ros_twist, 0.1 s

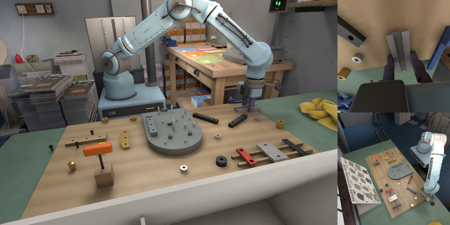R 440 494 27, 0 0 -100, -100 2 0, 32. Camera 1021 46 349, -88 19 -44, 23 97 -4

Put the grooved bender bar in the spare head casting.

twist: {linear: {x: -0.003, y: 0.001, z: 0.029}, angular: {x: 0.00, y: 0.00, z: 0.00}}
gripper: {position: 0.000}
